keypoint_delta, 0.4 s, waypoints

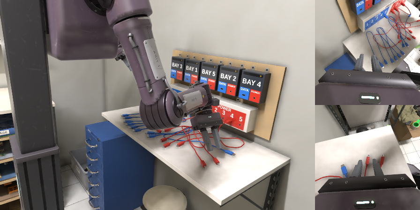R 225 398 748, 28 80 -54, -89 0 -46, 31. L -130 213 1266, 61 79 -9, -15 0 -99, 23. Base. Camera 453, 2 31 95, 100 -5 0

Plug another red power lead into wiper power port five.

R505543493503494495503495494 L500500500 B500500500
